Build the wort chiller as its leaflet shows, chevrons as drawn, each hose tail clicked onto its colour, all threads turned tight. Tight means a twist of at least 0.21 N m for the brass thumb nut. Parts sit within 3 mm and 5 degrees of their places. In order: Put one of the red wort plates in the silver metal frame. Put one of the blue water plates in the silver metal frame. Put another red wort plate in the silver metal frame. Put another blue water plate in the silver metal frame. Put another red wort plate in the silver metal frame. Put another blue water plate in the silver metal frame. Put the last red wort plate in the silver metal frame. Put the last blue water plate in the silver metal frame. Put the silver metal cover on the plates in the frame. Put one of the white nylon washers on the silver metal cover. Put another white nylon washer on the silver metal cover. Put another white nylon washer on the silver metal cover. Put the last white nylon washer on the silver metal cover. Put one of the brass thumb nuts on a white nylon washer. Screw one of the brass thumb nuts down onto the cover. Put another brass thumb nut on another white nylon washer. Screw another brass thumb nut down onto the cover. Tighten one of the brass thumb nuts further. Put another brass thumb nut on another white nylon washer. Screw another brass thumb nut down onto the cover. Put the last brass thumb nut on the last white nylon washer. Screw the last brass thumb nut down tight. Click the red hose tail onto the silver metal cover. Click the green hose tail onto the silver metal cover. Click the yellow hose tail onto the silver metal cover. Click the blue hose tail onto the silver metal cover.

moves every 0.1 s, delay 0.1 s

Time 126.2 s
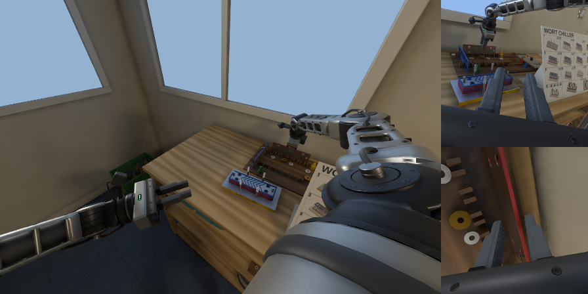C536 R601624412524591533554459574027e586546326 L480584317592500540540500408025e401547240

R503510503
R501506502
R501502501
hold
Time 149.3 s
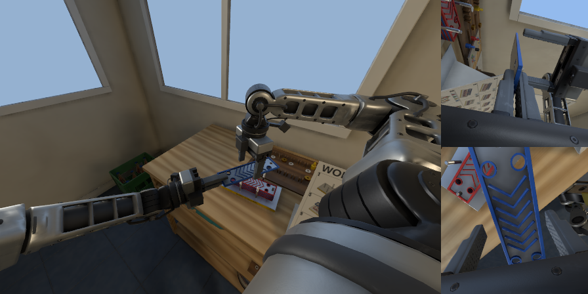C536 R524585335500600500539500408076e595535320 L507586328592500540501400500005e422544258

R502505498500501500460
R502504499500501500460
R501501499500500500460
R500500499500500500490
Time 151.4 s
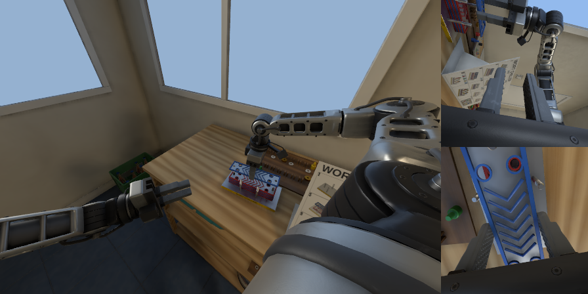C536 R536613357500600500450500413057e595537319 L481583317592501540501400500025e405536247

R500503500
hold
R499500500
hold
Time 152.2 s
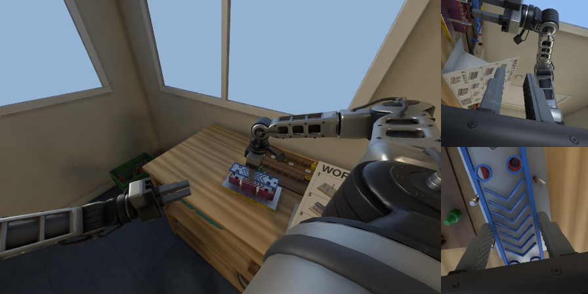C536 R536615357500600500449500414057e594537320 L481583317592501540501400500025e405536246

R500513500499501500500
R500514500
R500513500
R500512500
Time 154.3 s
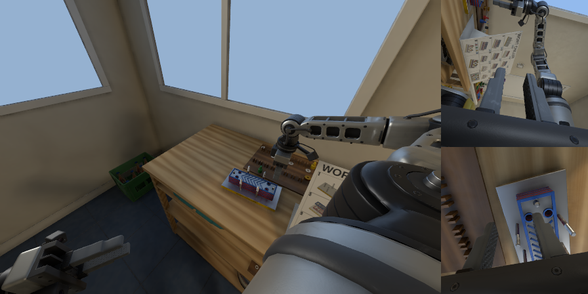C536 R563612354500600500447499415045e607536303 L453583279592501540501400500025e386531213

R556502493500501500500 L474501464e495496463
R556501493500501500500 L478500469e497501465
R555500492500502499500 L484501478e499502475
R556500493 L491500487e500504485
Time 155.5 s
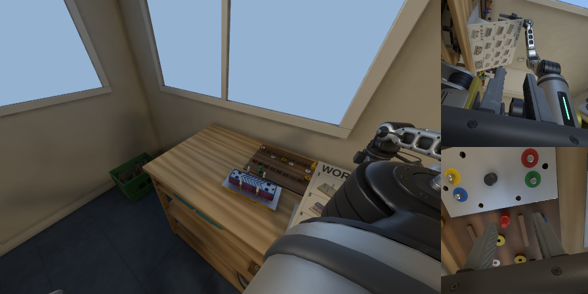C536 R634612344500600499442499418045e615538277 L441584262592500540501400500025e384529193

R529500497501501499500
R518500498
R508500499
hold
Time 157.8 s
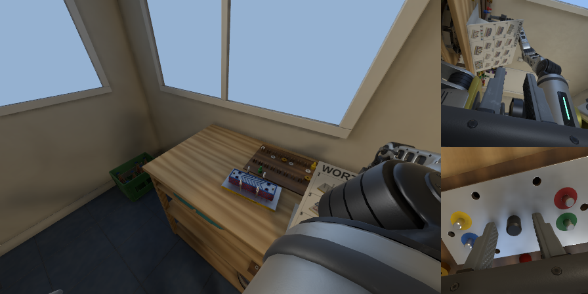C536 R645631342496600496441494419045e612549288 L441584262592500540501400500025e384529193

R500501500
hold
hold
R500500500500500500460
R500500500500500500460
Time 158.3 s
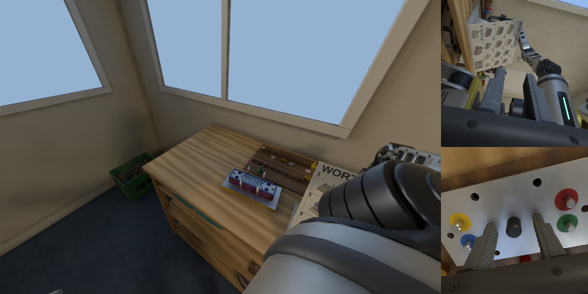C536 R645632342497600496441494419045e612549288 L441584262592500540501400500025e384529193

R500500500500500500475
hold
R500499500
R500493500
R499485500
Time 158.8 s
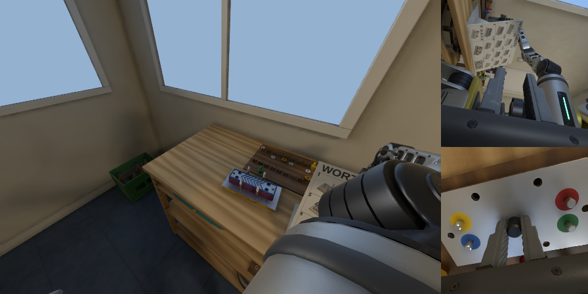C536 R645632342496600496441494419017e612549288 L441584262592500540501400500025e384529193

R495471501 L499500500
R489461501
R473466503e507482485
R459476505e505488486
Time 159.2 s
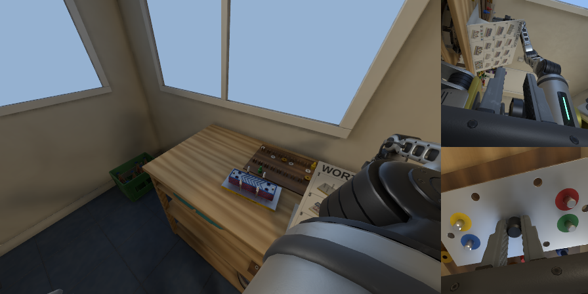C536 R643621343497600496441495419017e614543284 L441583263592501540501400500025e384529193

R451483507e503492490
R449485506
R448486506
R449486506
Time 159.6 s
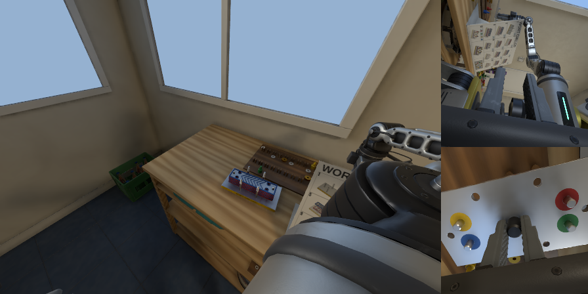C536 R624613345497600496441495419017e615538279 L441583263592501540501400500025e384529193

R449486507e499497506
R449486507500501501500e499498509
R448487507500505501500e498498513
R448490506500511500500e497499516
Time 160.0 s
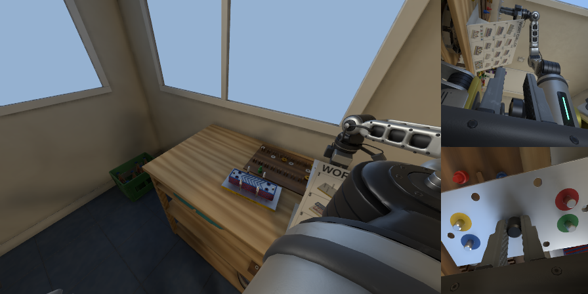C536 R602608348497600496441495420017e615535281 L441583263592500540501400500025e384529193

R449494507500520499500e495501519
R452498506500528499500e494502521
R455500506501531500500e493502521
R458500505501532500500e492501522
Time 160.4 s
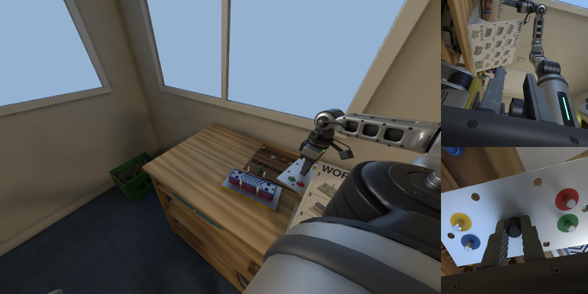C536 R581606351497600497421496439017e613536289 L441583263592501540501400500025e384529193

R459500506501532499500e491501523
R458501506500532499500
R458501506500532499500
R459501505500533499500
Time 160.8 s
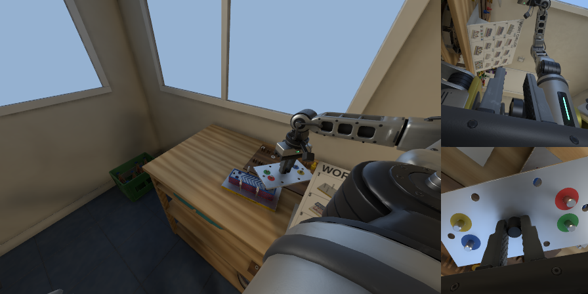C536 R562607354497600499402497482017e609536300 L441584263592501540501400500025e384529193

R459500504500533499500
R459501504500532499500
R463502505500528499500
R470502504500523500500
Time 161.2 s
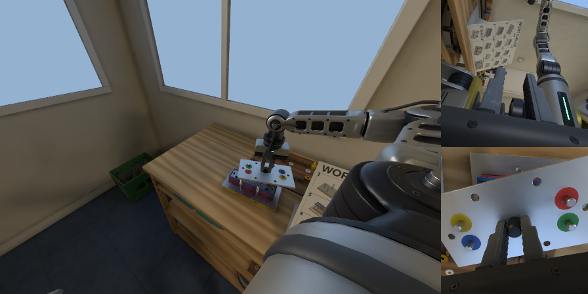C536 R545608356499600500405499530017e601536313 L441584263592501540501400500025e384529193

R483503502500514500500
R494504500
R499502500500501500500
R500499500
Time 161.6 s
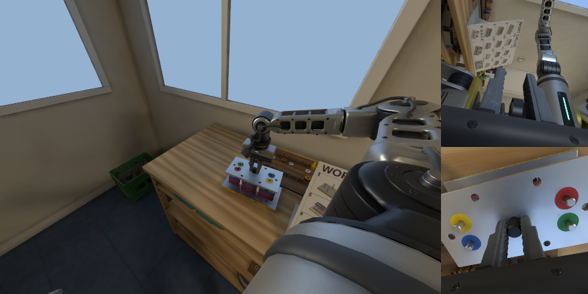C536 R537610357500600500414500550017e595536319 L441584263592500540501400500025e384529193

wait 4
R500498499
hold
hold
hold
R500500500
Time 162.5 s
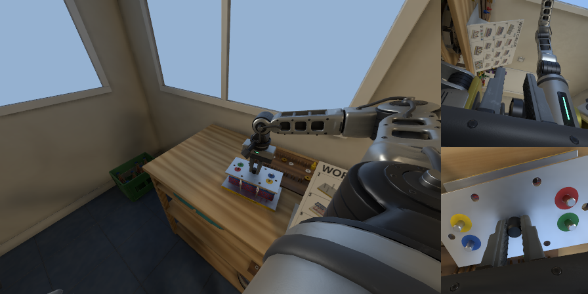C536 R536610357500600500414500551017e595536319 L441584263592500540501400500025e384529193

R500502501500501500500
R500505501
R500507500500501500500
R500507499500501500500
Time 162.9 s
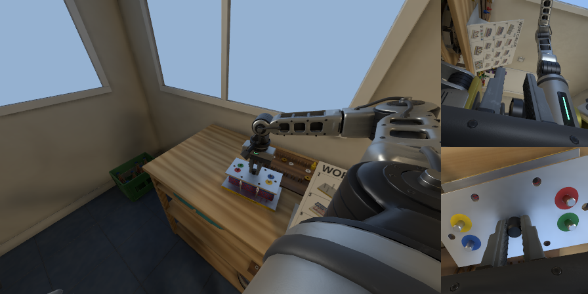C536 R537612357500600500414500551017e595536319 L441584263592500540501400500025e384529193

R500507500
R500510500
R500513500
R500512500
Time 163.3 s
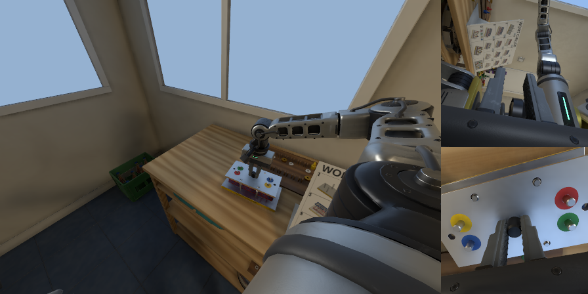C536 R537617357500600500415500552017e594537320 L441584263592500540501400500025e384529193

R500509499
R500505499
R500502499
hold
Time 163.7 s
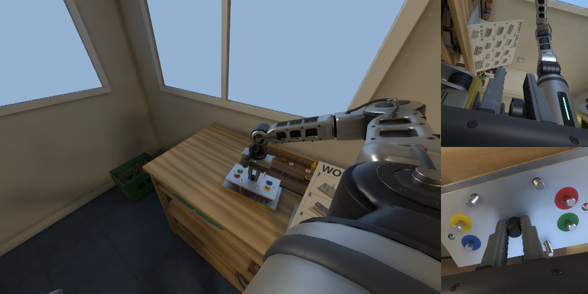C536 R537621357500600500415500552017e593537322 L441584263592500540501400500025e384529193

hold
R500502500500500500518
hold
hold
R500500500
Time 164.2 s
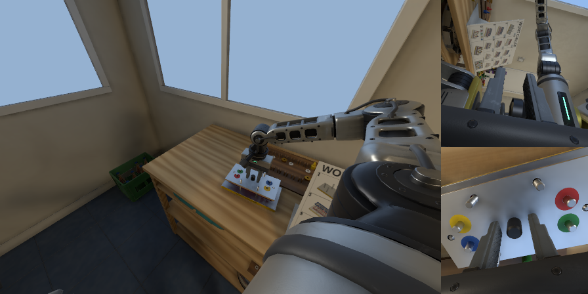C536 R537621357500600500415500552035e593538322 L441584263592500540501400500025e384529193

R500496500
R500489500
R507482502500501500504
R520477506500502500500
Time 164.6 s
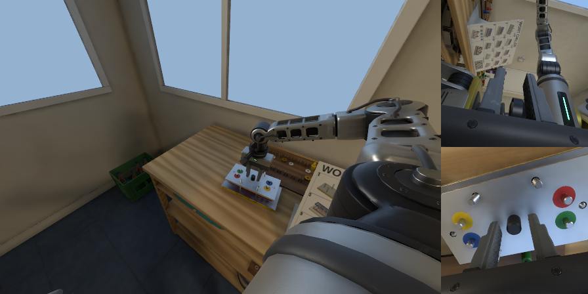C536 R537618357500600500415500552035e593537321 L441584263592500540501400500025e384529193

R534480512500503500500
R546490516500504500500
R553499518499505500500e516501480 Le500500501
R555503519500505500500e512502483
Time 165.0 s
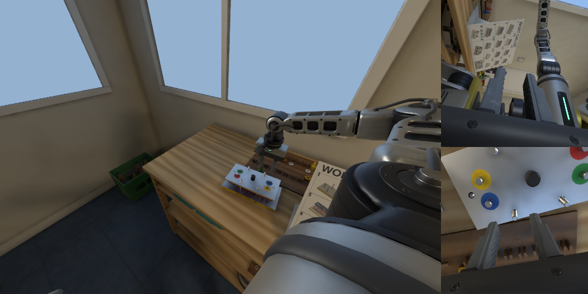C536 R553612362500600500418500557039e600536314 L441584263592500540501400500025e384529193

R554506519500505500500e508501488
R554509518500505499500e504499493
R554511518500505499500e501500497
R554512518500505500500e498502501
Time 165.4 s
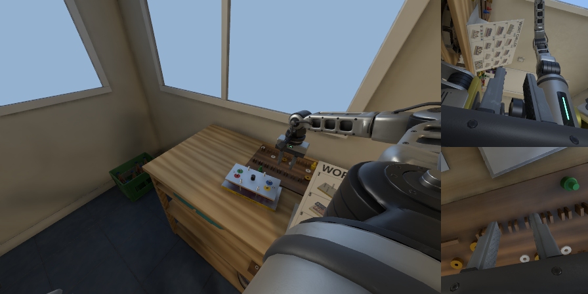C536 R576615370500600499422500563039e604536309 L441583263592500540501400500025e384529193

R553513519501505500500e496503506
R553513519501505499500
R550512517500505499500
R545511515500505500500
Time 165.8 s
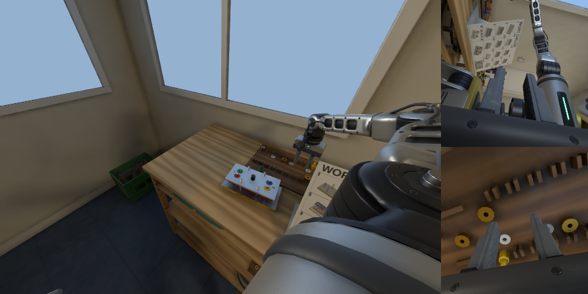C536 R599620378500600499427500568039e602537311 L441583263592500540501400500025e384529193

R536508512
R524505509501502499500
R513503505
R505501502
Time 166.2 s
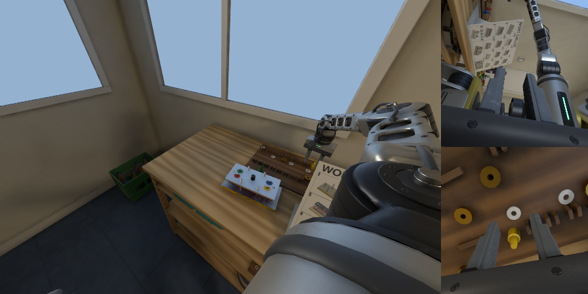C536 R612623382500600500430500572039e596538319 L441583263592500540501400500025e384529193

R501500501
hold
hold
hold
R499503499500506500494
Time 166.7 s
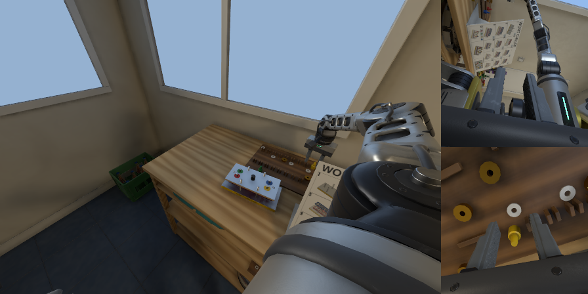C536 R613623383500600500430500572039e595538320 L441583263592500540501400500025e384529193

R498508498500511500500
R498516498500509500500
R499523499500506500500
R500523500
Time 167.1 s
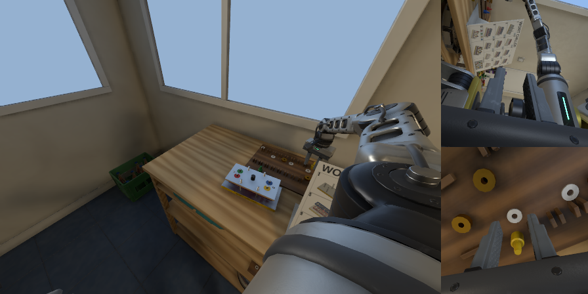C536 R612628382500600500439500579033e594539321 L441583263592500540501400500025e384529193

R500519500
R500512500
R500506500
R500502500
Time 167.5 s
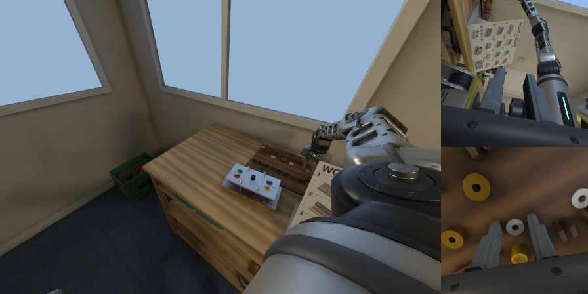C536 R612635382500600500440500580033e589543325 L441583263592500540501400500025e384529193

hold
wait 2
R500501500
R500502500500500500467
hold
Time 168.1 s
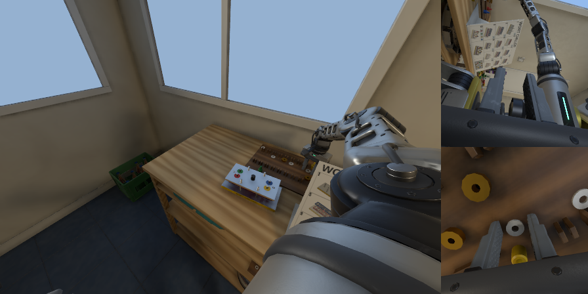C536 R612636382500600500440500580033e588544325 L441583263592500540501400500025e384529193

hold
hold
R500500500
R500495500
R500488500
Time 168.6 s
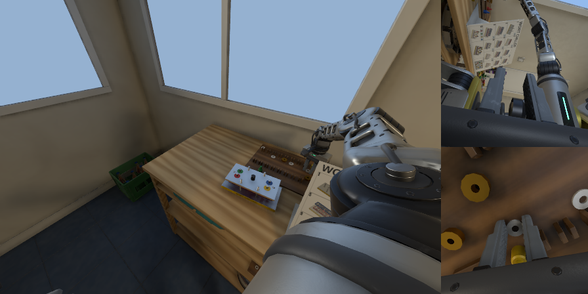C536 R612636382500600500440500580020e588544325 L441583263592500540501400500025e384529193

R497476499
R492468498
R478472496
R465480495
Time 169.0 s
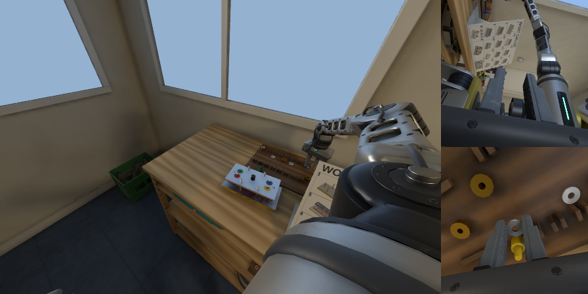C536 R611629382500600500440500580020e595539320 L441583263592500540501400500025e384529193

R457487494
R455490493
R454492492
R453492493
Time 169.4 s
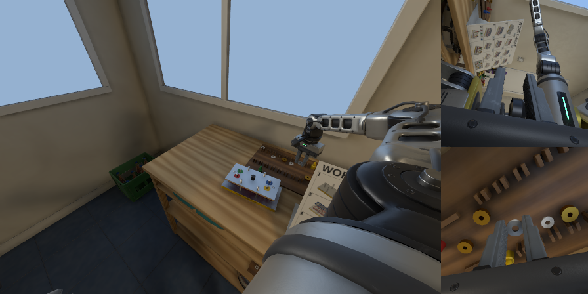C536 R594620379500600500440500580020e600537313 L441583263592500540501400500025e384529193

R453492493
R454492493
R454492492
R454492493
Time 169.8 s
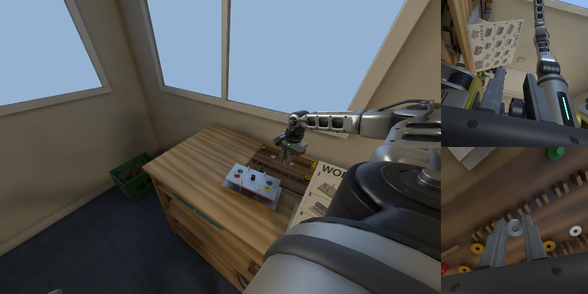C536 R574616376500600500440500580020e600536314 L441583263592500540501400500025e384529193

R454492493
R454492493
R454492493
R455493493
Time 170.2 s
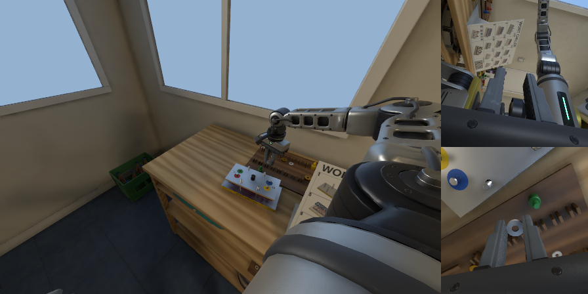C536 R554613373500600500440500580020e596536319 L441583263592500540501400500025e384529193

R460493494
R467494495
R477496496
R486498498
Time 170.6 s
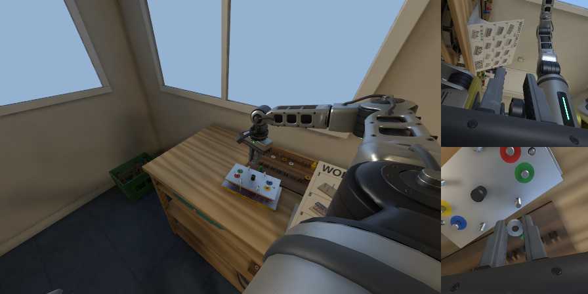C536 R537610371500600500440500580020e589537325 L441583263592500540501400500025e384529193

R493499499
hold
hold
hold
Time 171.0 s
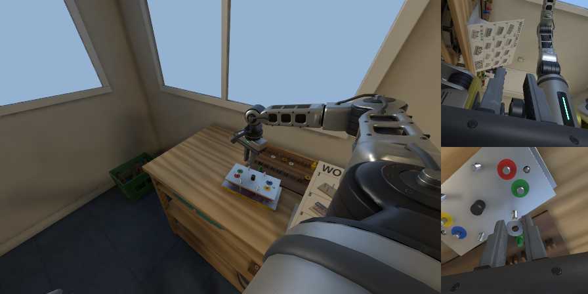C536 R533609370500600500440500580020e587537326 L441583263592500540501400500025e384529193

hold
hold
R501500501
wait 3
R500503499
R500507498
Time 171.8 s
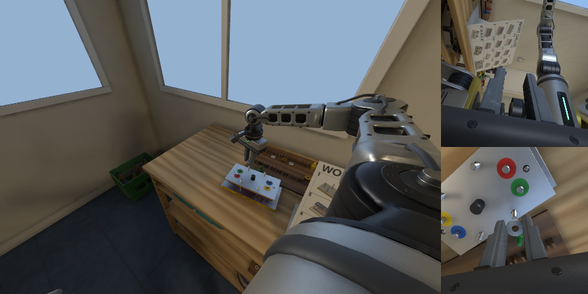C536 R533609370500600500440500580020e587537326 L441583263592500540501400500025e384529193

R500511498
R500514499
R500514500
R500511500
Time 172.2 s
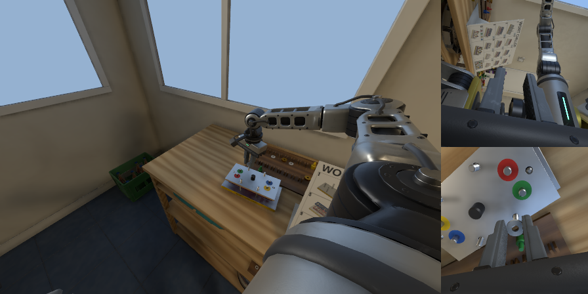C536 R533613370500600500440500580020e587538327 L441583263592500540501400500025e384529193

R500510500
R500511500
R501515500
R501518500
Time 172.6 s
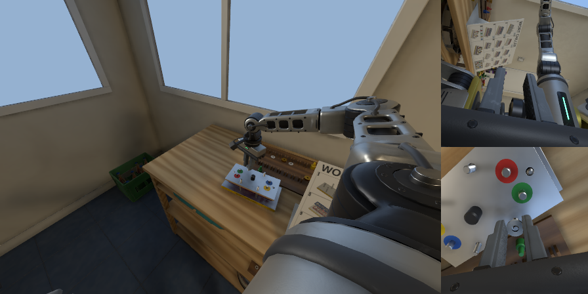C536 R533616370500600501440500580021e586539328 L441583263592500540501400499025e384529194

R500517499
R499506499
hold
hold
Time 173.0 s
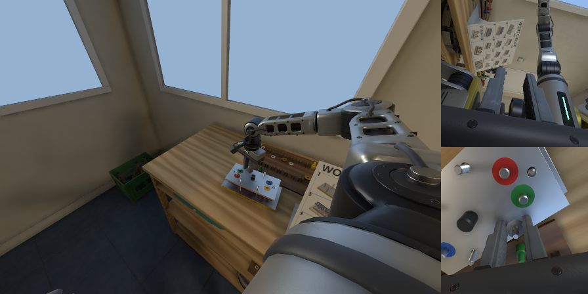C536 R533621370500600500440500580020e585539328 L441583263592500540501400500025e384529194

hold
R499502499500500500512
hold
hold
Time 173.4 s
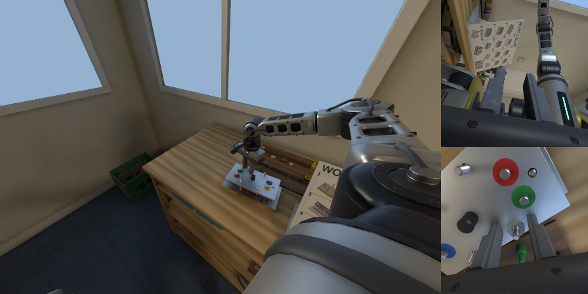C536 R533621370500600500440500580033e585539328 L441583263592500540501400500025e384529193

hold
R500497500
R500491500
R506482502500499500500
R517475506500497500500
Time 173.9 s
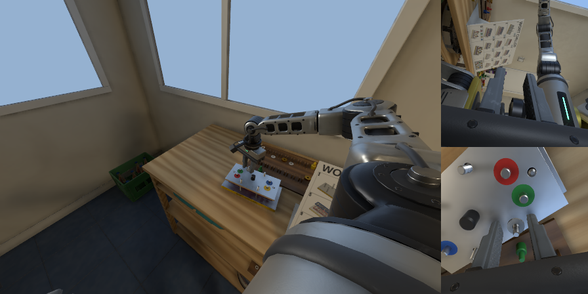C536 R533619370500600500440500580032e586539327 L441583263592500540501400500025e384529193

R532479511501495500500
R544491516501493499500
R552503519501491498500
R554509520501491499500
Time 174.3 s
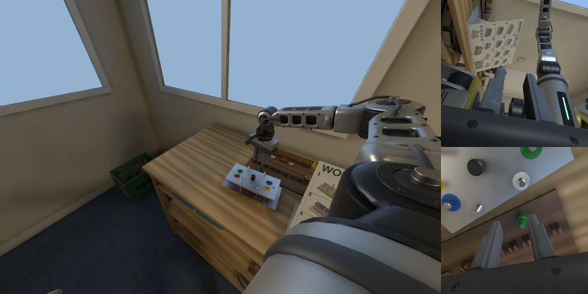C536 R548612375501600501434500575032e592537322 L441583263592500540501400500025e384529193

R554512519501491499500
R553513518501490499500
R553513519501490499500
R553512519502491499500
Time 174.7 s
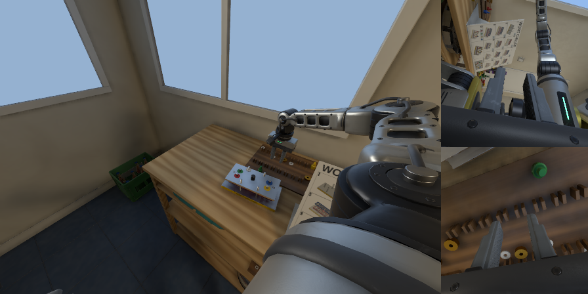C536 R571617383502600502424500565032e595537319 L441583263592500540501400500025e384529193

R550512518502491499500
R545510516501492499500
R534508513501494499500
R522506509501496499500
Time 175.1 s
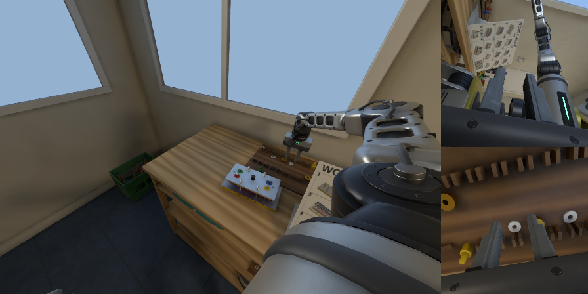C536 R592622390502600504417500555032e593538321 L441583263592501540501400500025e384529193

R512503505501497499500
hold
R501500500
hold
hold
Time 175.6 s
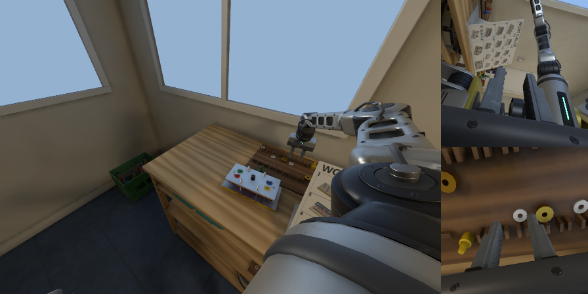C536 R596623392503600505415500552032e591540323 L441583263592500540501400500025e384529193

R501504503
R502509505
R502514505
R502517505
